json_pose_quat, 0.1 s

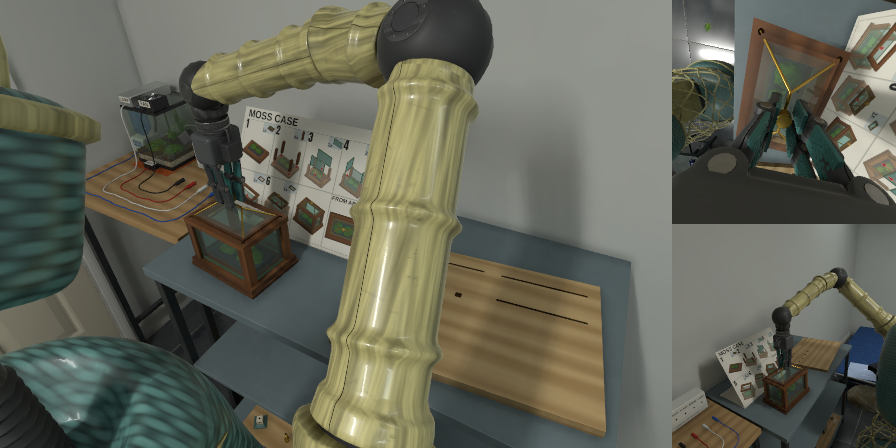R 623 208 192, 0 0 -100, 96 -30 0, 18. Camera -18 -289 660, 75 30 -59, 34 -94 -5
{"arm": {"position": [0.623, 0.208, 0.192], "rotation": [0.001, -0.805, -0.593, -0.001], "gripper": 0.018}}

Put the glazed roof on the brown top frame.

{"arm": {"position": [0.623, 0.209, 0.191], "gripper": 0.050}}
